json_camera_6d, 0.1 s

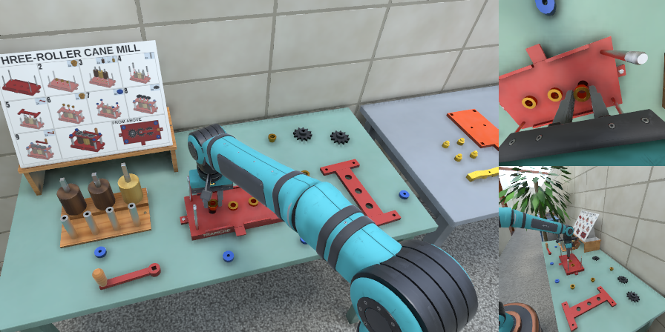R -104 103 1022, -3 69 72, -98 10 -15, 29. Camera 869, 4 -69 -72
{"arm": {"position": [-0.104, 0.103, 1.022], "rotation": [0.178, 0.712, -0.680, -0.984, 0.105, -0.147], "gripper": 0.029}}

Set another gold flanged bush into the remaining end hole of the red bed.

{"arm": {"position": [-0.107, 0.108, 1.024], "rotation": [0.178, 0.709, -0.682, -0.983, 0.103, -0.150], "gripper": 0.000}}
